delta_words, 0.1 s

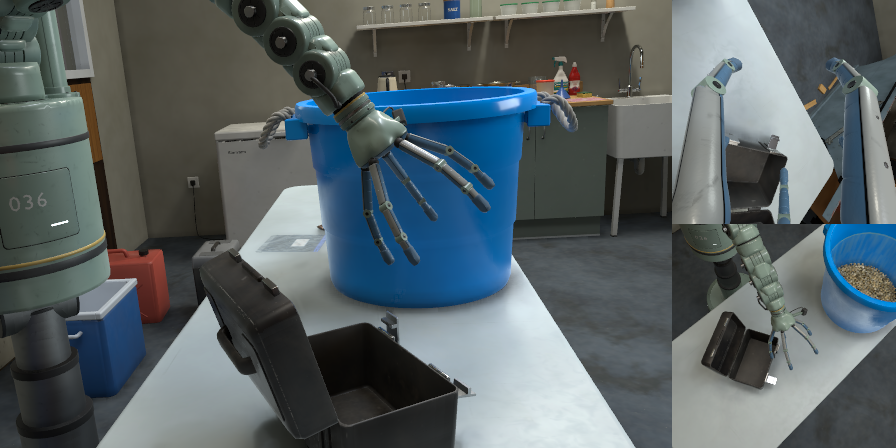R 141 253 928, 56 82 -12, -2 -12 -99, 182, tips 0 -100 191, 95 -31 192, 59 81 192, -59 81 192, -95 -31 192. Camera 531, -2 25 97, 100 7 0

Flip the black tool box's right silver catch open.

R left 6 down 31 near 25 tipnear 4 ccw 2 tipleft 3t500500500i500500500m500500500r500500500l500500500
